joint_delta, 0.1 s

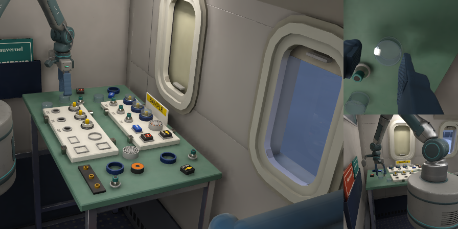R joints -38 39 109 0 32 38, 441 324 50, 0 0 -100, -1 100 0, 58. Torso joints 159. Base. Camera -18 -1403 755, 47 78 -41, 88 -47 9

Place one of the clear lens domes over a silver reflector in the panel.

R498505499500496502500 B500500500
